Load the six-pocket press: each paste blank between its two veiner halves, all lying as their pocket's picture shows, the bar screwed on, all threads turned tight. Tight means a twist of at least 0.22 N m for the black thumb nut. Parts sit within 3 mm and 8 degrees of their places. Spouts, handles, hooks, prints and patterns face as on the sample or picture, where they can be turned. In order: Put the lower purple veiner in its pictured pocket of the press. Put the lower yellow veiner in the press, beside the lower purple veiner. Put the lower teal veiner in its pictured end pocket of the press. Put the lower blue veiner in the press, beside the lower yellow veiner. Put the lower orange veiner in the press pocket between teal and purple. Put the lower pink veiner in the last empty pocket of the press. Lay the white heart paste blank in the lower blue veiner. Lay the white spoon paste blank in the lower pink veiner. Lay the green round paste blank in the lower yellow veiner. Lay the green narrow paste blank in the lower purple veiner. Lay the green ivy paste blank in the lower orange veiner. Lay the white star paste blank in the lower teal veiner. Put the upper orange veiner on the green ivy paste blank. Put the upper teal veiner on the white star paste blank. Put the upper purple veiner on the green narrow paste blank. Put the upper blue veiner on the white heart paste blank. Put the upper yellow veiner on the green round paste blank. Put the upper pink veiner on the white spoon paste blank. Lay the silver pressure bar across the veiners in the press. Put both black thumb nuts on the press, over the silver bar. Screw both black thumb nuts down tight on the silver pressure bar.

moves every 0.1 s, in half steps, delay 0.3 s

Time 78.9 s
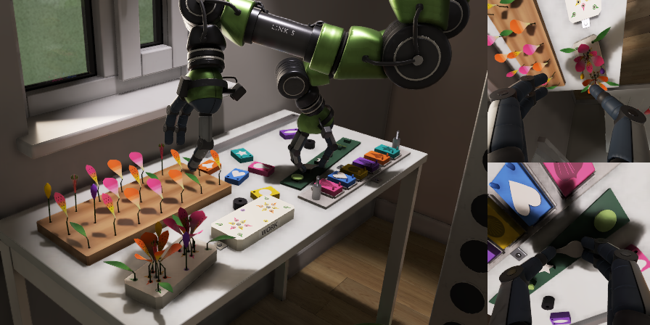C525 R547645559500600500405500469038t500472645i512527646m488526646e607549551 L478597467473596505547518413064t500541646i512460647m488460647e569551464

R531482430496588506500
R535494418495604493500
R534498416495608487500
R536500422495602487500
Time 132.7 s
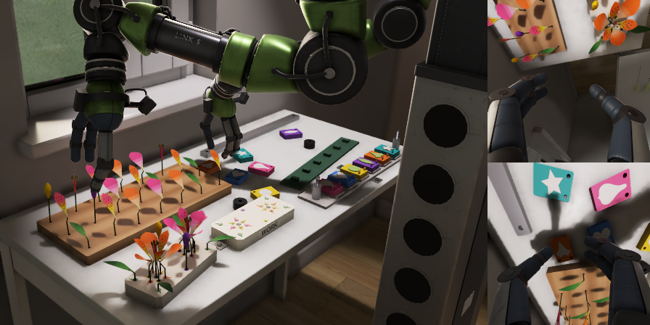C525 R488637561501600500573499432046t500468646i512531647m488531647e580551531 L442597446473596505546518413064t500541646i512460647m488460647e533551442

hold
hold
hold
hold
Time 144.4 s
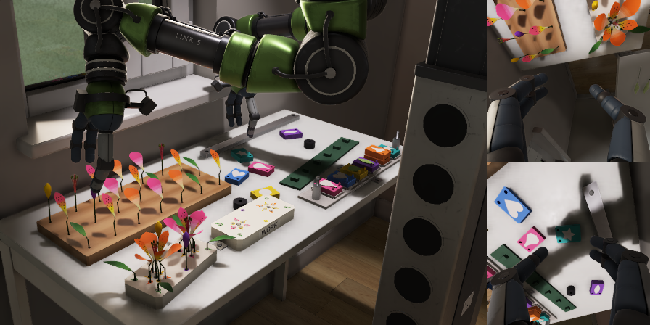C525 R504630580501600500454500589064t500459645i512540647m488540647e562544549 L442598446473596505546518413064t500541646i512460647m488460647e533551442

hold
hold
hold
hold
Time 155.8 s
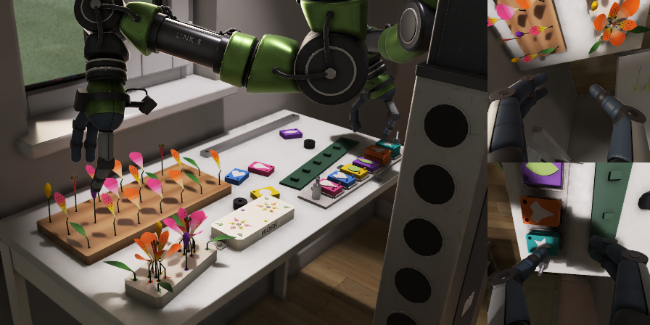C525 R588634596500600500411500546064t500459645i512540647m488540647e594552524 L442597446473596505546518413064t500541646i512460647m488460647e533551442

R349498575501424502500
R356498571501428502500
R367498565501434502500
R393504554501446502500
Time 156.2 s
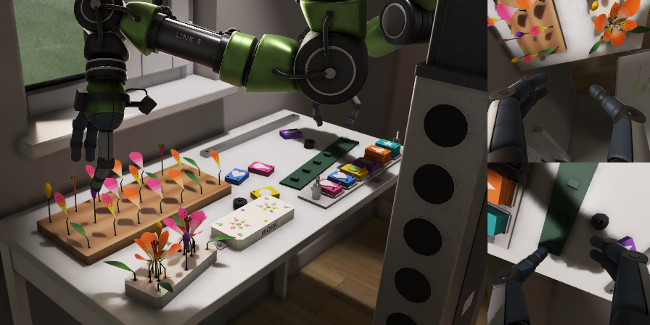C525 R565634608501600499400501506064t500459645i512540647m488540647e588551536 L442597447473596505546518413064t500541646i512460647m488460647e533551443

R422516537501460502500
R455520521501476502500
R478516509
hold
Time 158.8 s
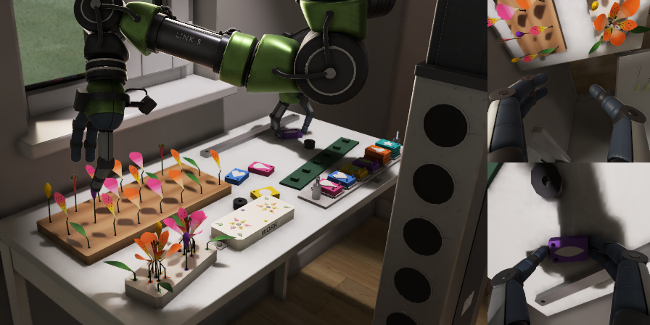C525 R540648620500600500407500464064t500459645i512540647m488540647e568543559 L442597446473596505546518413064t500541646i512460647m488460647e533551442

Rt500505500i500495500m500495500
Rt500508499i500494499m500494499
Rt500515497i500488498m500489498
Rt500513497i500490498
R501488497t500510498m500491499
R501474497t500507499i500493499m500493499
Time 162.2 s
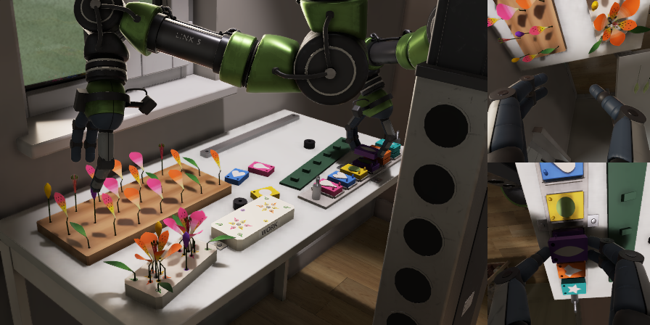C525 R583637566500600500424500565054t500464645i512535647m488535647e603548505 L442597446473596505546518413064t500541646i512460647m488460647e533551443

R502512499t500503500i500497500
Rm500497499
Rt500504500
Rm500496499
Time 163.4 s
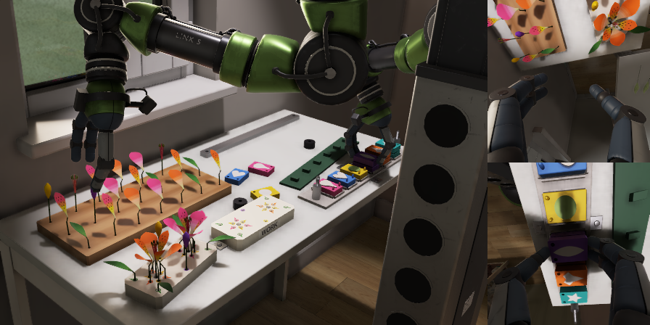C525 R583641567500600500424500565055t500463645i512535647m488535647e602549507 L442597446473596505546518413064t500541646i512460647m488460647e533551443

hold
hold
R500490500
R500476500
R491460499501504502500
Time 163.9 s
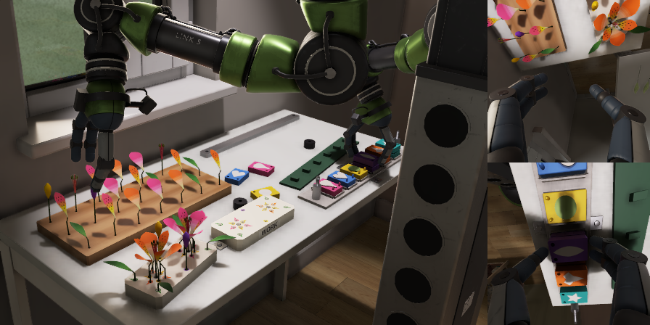C525 R583641566500600500424500565063t500460645i512539647m488539646e602549507 L442597446473596505546518413064t500541646i512460647m488460647e533551443

R476452499506508504500
R445454497510518509500
R410464497514530512500
R378472489513542514500
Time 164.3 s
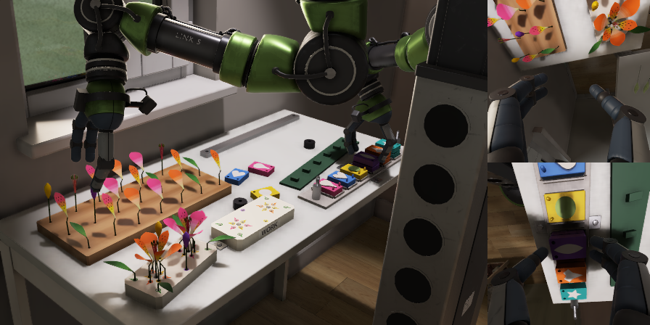C525 R583639567500600500424500565063t500459645i512540647m488539646e603549506 L442597446473596505546518413064t500541646i512460647m488460647e533551443

R357476480507550517500
R347476467499552513500
R343474453491554510500
R346474439485554500500
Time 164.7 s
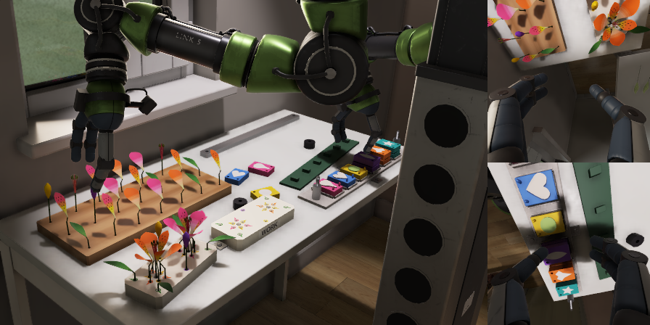C525 R571632566496600507434492574064t500459645i512540647m488539646e606548507 L442597446473596505546518413064t500541646i512460647m488460647e533551443

R347474430481554491500
R349476425479552487500
R351476420485552491500
R354476416490552496500
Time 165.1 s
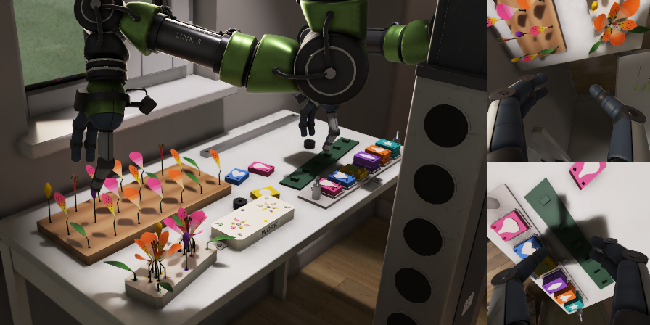C525 R547629560493599508458490590064t500459645i512540647m488539646e606550516 L442597446473596505546518413064t500541646i512460647m488460647e533551443

R356474411496552500500
R358474410496554502500
R359476408499552503500
R359476408499552503500
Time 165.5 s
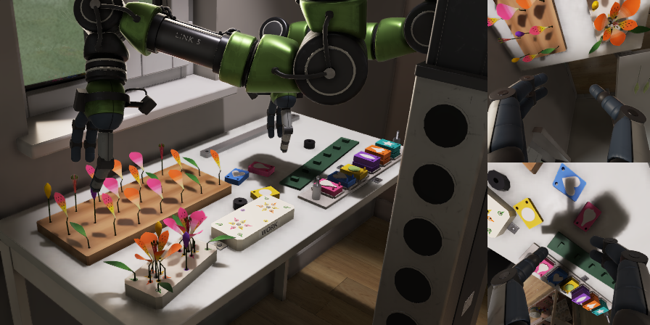C525 R523625548501600501485499599064t500459645i512540647m488539646e595552527 L442597447473596505546518413064t500541646i512460647m488460647e533551442

R361476407499552503500
R366476409499550503500
R377478415499546503500
R401482431499538503500
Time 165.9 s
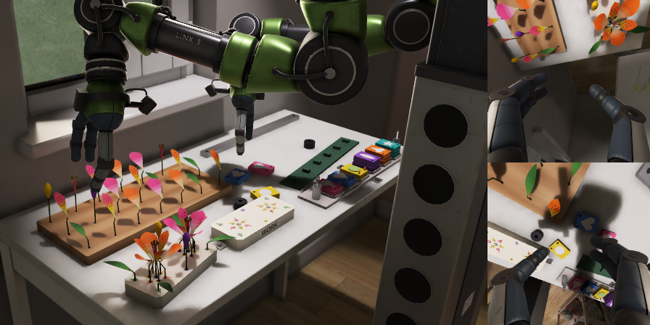C525 R500621534501600501513499599064t500459645i512540647m488539646e585551530 L442597446473596505546518413064t500541646i512460647m488460647e533551442

R429486450499526503500
R457490470499516503500
hold
R494498496499504503500
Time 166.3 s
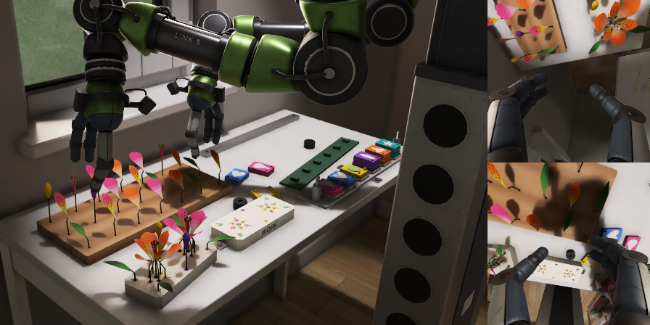C525 R480618521501600501538499593064t500459645i512540647m488539646e572549530 L442597446473596505546518413064t500541646i512460647m488460647e533551442

hold
hold
hold
hold
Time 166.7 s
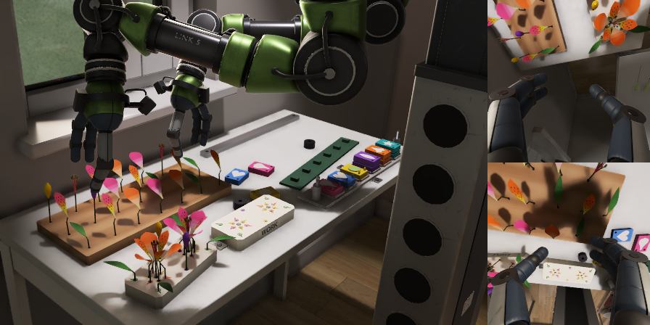C525 R475617517500600500544500590064t500459645i512540647m488539646e568548529 L442597446473596505546518413064t500541646i512460647m488460647e533551442

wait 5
B500496500
B500485500
B500470500
B500456500
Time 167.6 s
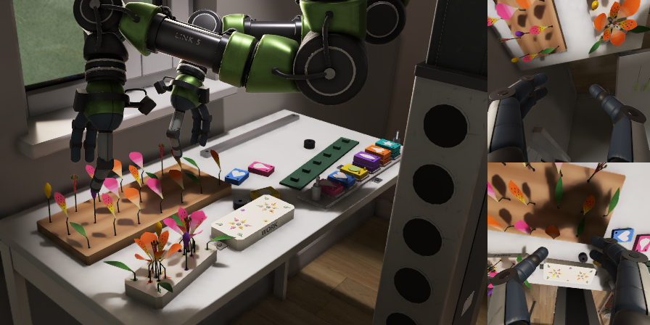C525 R475617517500600500545500590064t500459645i512540647m488539646e568548529 L442597446473596505546518413064t500541646i512460647m488460647e533551442

R511498511 B500445500
B500440500
B500441500
B500448500
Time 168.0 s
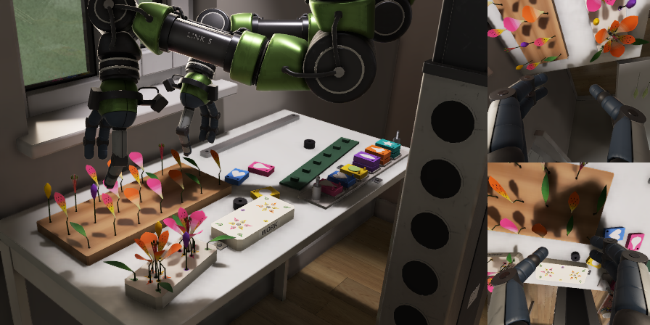C525 R481617524500600500545500590064t500459645i512540647m488539646e575548537 L448598453473596506546518413064t500541646i512460647m488460647e541551450

B500458500
B500473500
B500489500
hold
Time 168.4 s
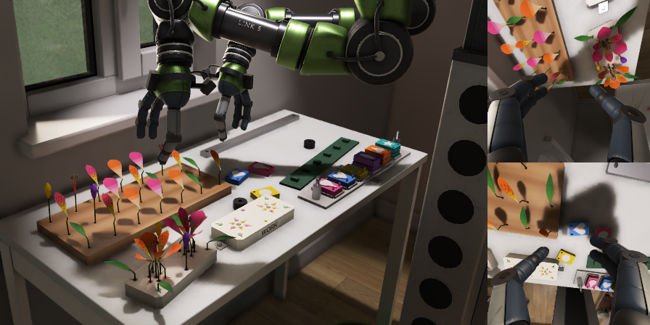C525 R499617544500600499545501589064t500459645i512540647m488539646e591548555 L466597474473596505546518413064t500541646i512460647m488460647e556551469

hold
R498548496 B500499500
R503592503
R507620506500500500500
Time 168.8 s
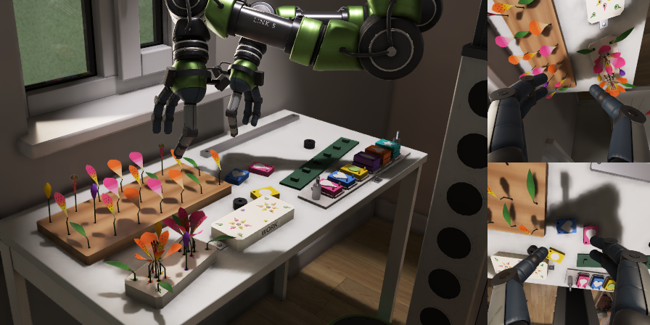C525 R503617549500600500545501590064t500459645i512540647m488539646e596548561 L470597478473596505546518413064t500541646i512460647m488460647e561551474

R505614507
R503590501
R501564497
R501536497
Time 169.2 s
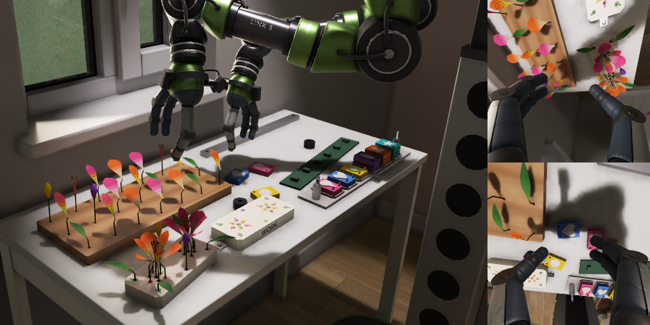C525 R502628549500600500545500590064t500459645i512540647m488539646e593548561 L470597478473596505546518413064t500541646i512460647m488460647e561551474

hold
hold
hold
hold
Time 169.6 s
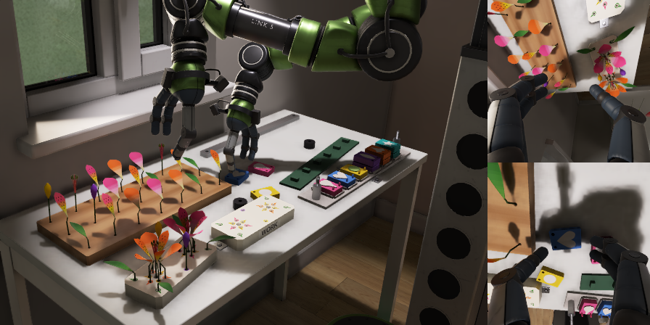C525 R502641549501600500544500590064t500459645i512540647m488539646e587546561 L470598478473596505546518413064t500541646i512460647m488460647e561551474

hold
hold
hold
hold
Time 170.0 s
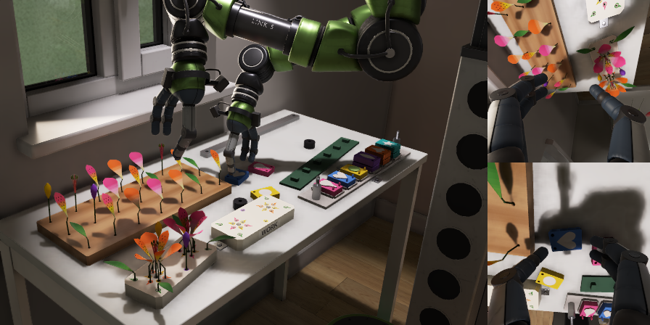C525 R503641549500600500545500590064t500459645i512540647m488539646e587545561 L470597478473596505546518413064t500541646i512460647m488460647e561551474

R502498499
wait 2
R498512496
R497526493
R497534493
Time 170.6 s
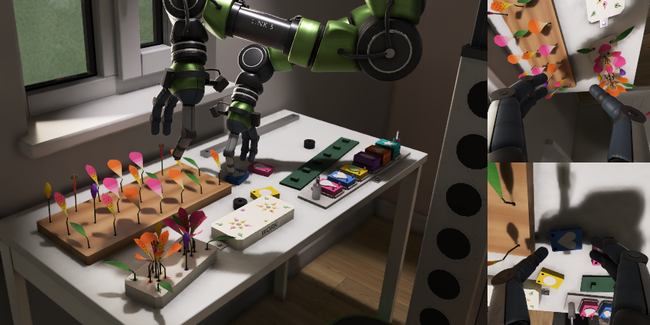C525 R502641549500600500545500590064t500459645i512540647m488539646e587545561 L470597478473596505546518413064t500541646i512460647m488460647e561551474

R498534494
R499524498
R502518499
hold
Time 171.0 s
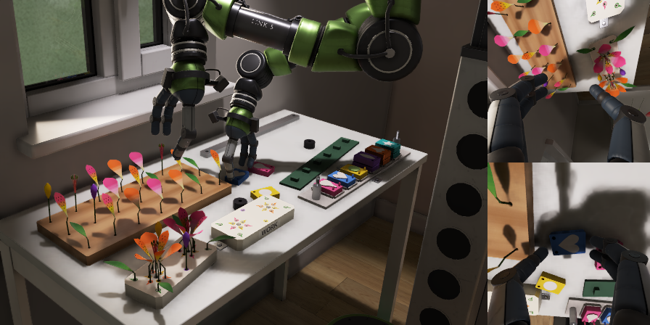C525 R502645548500600500545500590064t500459645i512540647m488539646e584544561 L470597478473596505546518413064t500541646i512460647m488460647e561551474

hold
hold
hold
Rt500504500i500496499m500496500
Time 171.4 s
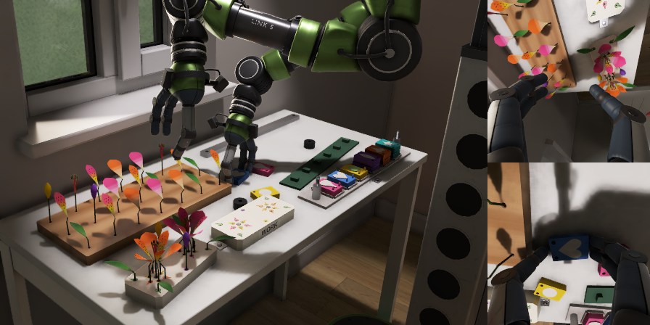C525 R501648548500600500545500590064t500459645i512540647m488539646e580542561 L470597478473596505546518413064t500541646i512460647m488460647e561551474

Rt500505500i500495499m500495500
Rt500505500i500495500
Rt500508499i500494500m500494500
Rt500516496i500488498m500488498
Rt500517496i500487498m500487498
R502496499t500514497i500488498m500488498
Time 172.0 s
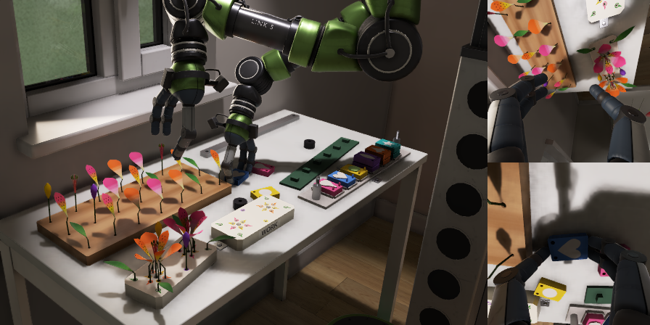C525 R501648548500600500545500590056t500463645i512536646m488536646e580542561 L470597478473596505546518413064t500541646i512460647m488460647e561551474

R502482499t500509499i500491499m500491499
R506464500t500507499i500493499m500493499
R519442499500492500500t500505500i500494500m500494500
R538428497500480500500t500504500i500496500m500496500
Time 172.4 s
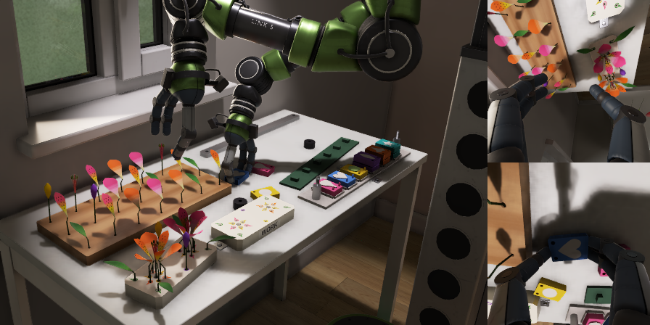C525 R501648548500600500545500590052t500466645i512535646m488535646e580542561 L470597478473596505546518413064t500541646i512460647m488460647e561551474

R572440496500458500500t500504500
R604462495500438500500t500504500m500497500
R630482495500422500500t500503500i500497500
R646492495500414500500
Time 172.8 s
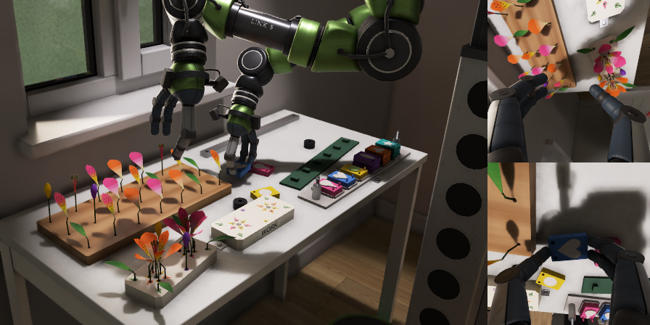C525 R503641548500600500541500591053t500465645i512535647m488535647e588546561 L470597478473596505546518413064t500541646i512460647m488460647e561551474

R651494493499410498500
R654496494499408498500
R653496492499408498500i500498499m500498499
R651498493499408498500
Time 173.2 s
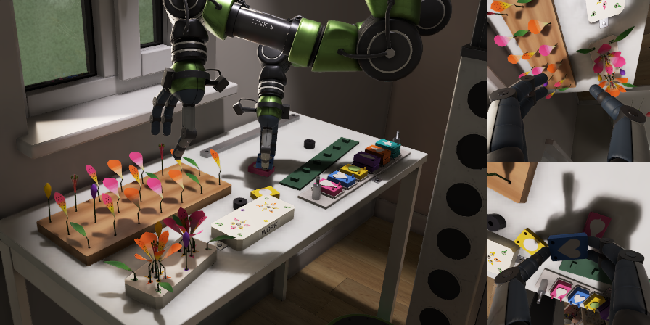C525 R521636547500600500505500600054t500464646i512535647m488535647e603550560 L470597478473596505546518413064t500541646i512460647m488460647e561551474

R642498492499414498500
R626498495501424497500i500497500m500497500
R596498496501444497500t500506499i500495500m500495500
R566498496501462497500
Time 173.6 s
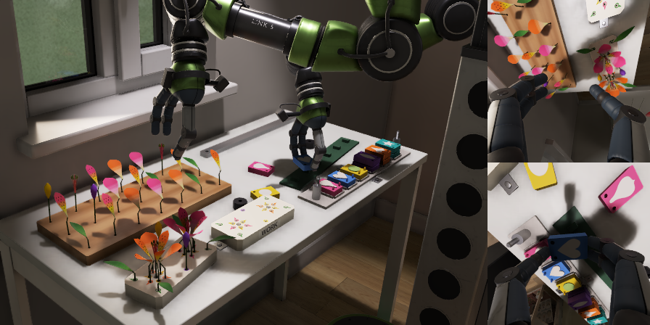C525 R545635546499600500456500590054t500464646i512535647m488535646e619552560 L470597478473596505546518413064t500541646i512460647m488460647e561551474

R536498498i500495499
R516498497500490500500t500505499i500496499m500496499
R506500500t500503499i500497499m500497499
Rt500503500
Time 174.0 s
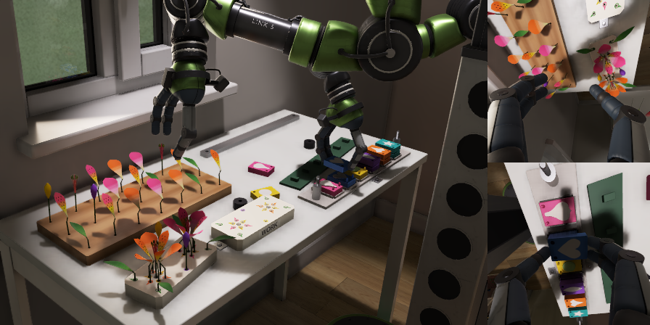C525 R562635545500600500428500569053t500465645i512535647m488535647e631551560 L470597478473596505546518413064t500541646i512460647m488460647e561551474

hold
Rt500506500i500496500m500496500
Rt500507499i500495500m500495500
hold
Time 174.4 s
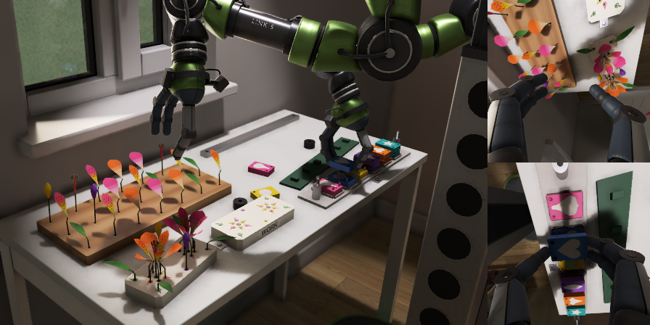C525 R564635545500600500425500566054t500464645i512535646m488535646e632551560 L470597478473596505546518413064t500541646i512460647m488460647e561551474

Rt500505499i500496499m500496499
Rt500503499i500497499
Rt500502500m500497500
Ri500498500m500498500
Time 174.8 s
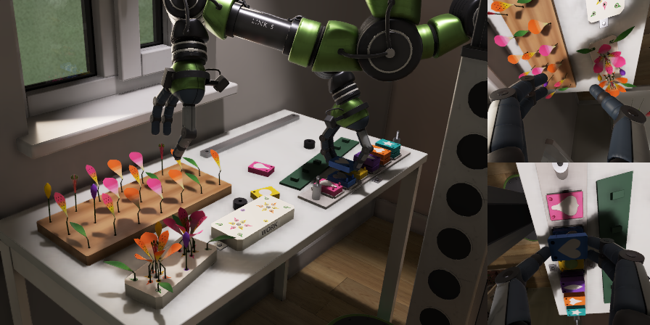C525 R564635545500600500425500566053t500465646i512535647m488535647e632551560 L470597478473596505546518413064t500541646i512460647m488460647e561551474

R503504501t500505500i500496500m500496500
R503516503t500507499
R503524503500498500500i500495499
R503528501t500505499i500496499
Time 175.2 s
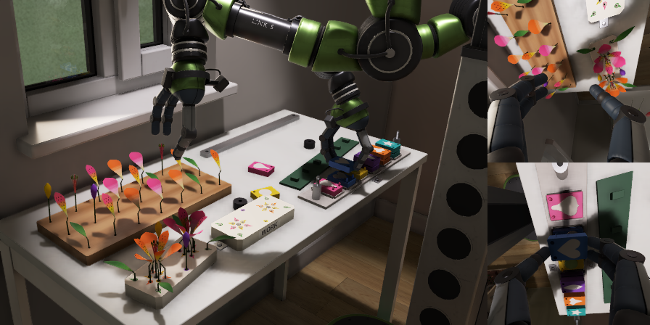C525 R564635545500600500425500566054t500464646i512535646m488535647e632551560 L470597478473596505546518413064t500541646i512460647m488460647e561551474

R502526499t500503499i500497499m500497499
R502522499t500502500
R502516499
Rt500505500i500496500m500496500
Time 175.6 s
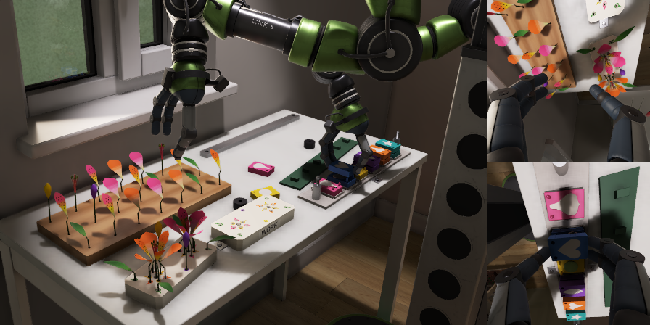C525 R564639545500600500424500565053t500465645i512535646m488535647e631551560 L470597478473596505546518413064t500541646i512460647m488460647e561551474

Rt500508499i500495500m500495500
hold
Rt500506499
Rt500504499i500496499m500496499
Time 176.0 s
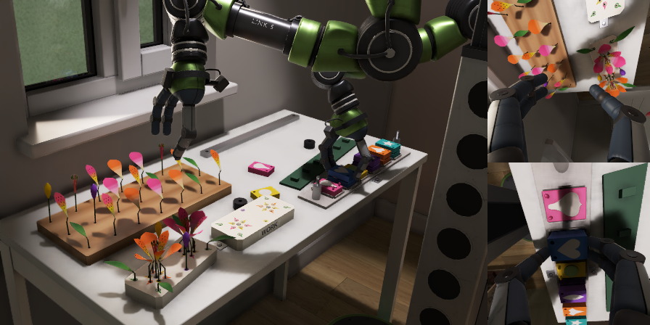C525 R564641545500600500424500565054t500464646i512535646m488534646e630551560 L470597478473596505546518413064t500541646i512460647m488460647e561551474

Rt500503500i500497500m500497500
Ri500498500m500498500
Rt500503500
hold
R502502499
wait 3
Rt500501500i500499500m500499500
R500500500t500499500i500501500m500501500
Rt500498500i500502500m500502500
Rt500496500i500504500m500504500
Rt500496500i500505500m500505500
Ri500504500m500504500
Ri500502500m500502500
R503496501
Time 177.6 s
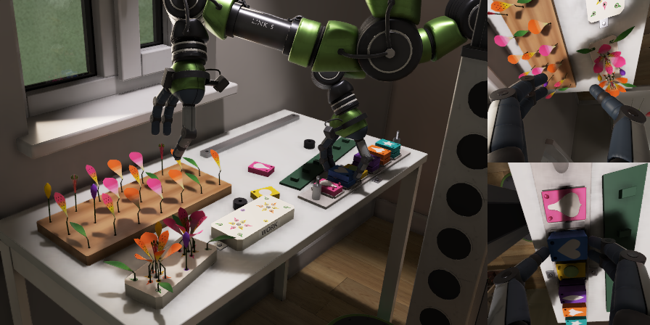C525 R564642545500600500424500565059t500461646i512537647m488537647e630551560 L470597478473596505546518413064t500541646i512460647m488460647e561551474

R503484501
R502466499500502500500
R490442496500514500500
R476428489500530500500
R449434478500560500500
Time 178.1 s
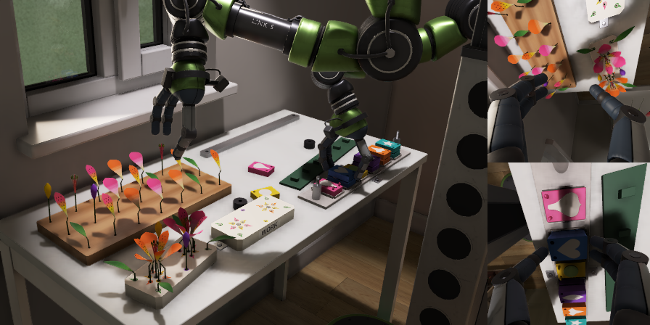C525 R564641545500600500424500565064t500459646i512540647m488540647e630551560 L470597478473596505546518413064t500541646i512460647m488460647e561551474

R427452470500588500500
R406474462500610500500
R393488458498624501500
R390496455498630501500
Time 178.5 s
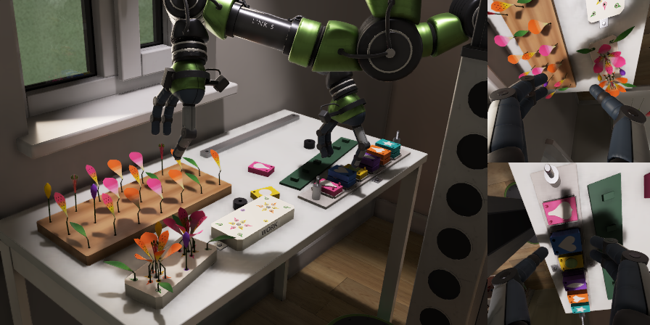C525 R561631544500600501434500575064t500459646i512540647m488540647e632551560 L470597478473596505546518413064t500541646i512460647m488460647e561551474

R389498453498632501500
R387498454499634503500
R389502453499632503500
R395520457500622504500
